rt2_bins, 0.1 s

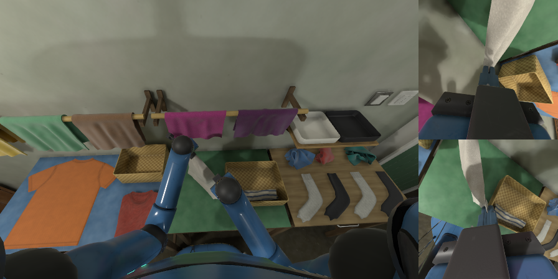R 390 -71 1041, 48 0 -87, 56 -76 32, 2. L 562 72 1041, 48 -1 -87, -56 77 -32, 2. Base. Head -3 52. Camera 106 -4 1704, 62 -3 -78, -5 -100 0

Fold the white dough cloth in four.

0 127 128 131 128 126 128 255 127 128 131 130 126 128 255 128 128 128 128 128
